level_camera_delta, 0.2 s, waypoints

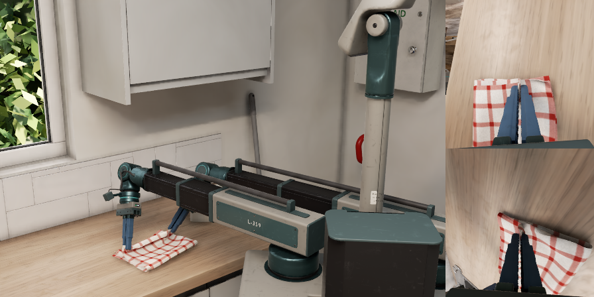R -175 791 1733, -52 86 3, 71 45 -53, 3. L -311 793 1601, -1 86 -51, -76 32 57, 3. Camera 1742, 0 28 96, 100 0 0

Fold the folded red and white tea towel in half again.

R485508511495500491497 L487510507511496492497
